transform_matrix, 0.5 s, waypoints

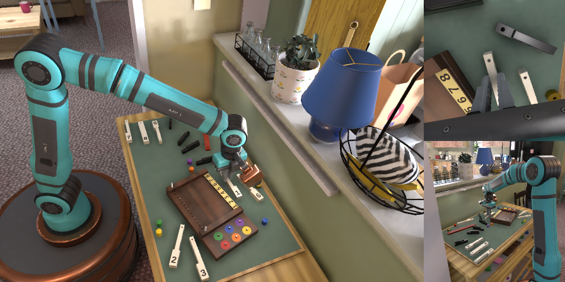R 685 187 35, 0 0 -100, 74 68 0, 11. Camera 805 -502 863, -19 70 -68, 95 31 5
matrix: -0.678 0.735 -0.001 0.685 0.735 0.678 0.001 0.187 0.002 0.000 -1.000 0.035; gripper: 0.011

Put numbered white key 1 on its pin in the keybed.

matrix: -0.728 0.686 -0.002 0.685 0.686 0.728 0.001 0.179 0.002 0.000 -1.000 0.064; gripper: 0.008
